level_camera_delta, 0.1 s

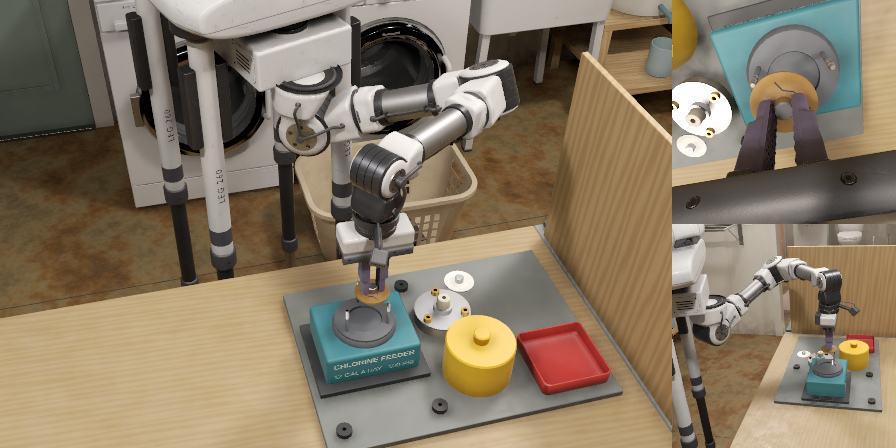R 55 930 951, -1 100 0, -97 -1 -25, 14. Base. Camera 1110, 0 65 76, 100 0 0

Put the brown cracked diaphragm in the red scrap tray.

R542501497500500500486 B500500500
